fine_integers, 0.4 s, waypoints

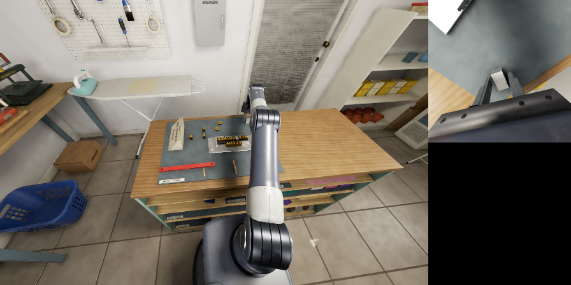R 737 -166 35, 9 -2 -100, 44 90 2, 38. Base. Head -6 49. Camera 20 144 655, 66 -7 -75, -11 -99 0
73734,-16570,3453,6961,29738,56,3814,0,0,0,-1108,8486

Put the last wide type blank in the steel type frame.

73735,-16558,3366,6963,29739,54,1114,-1,2,1,-1106,8486
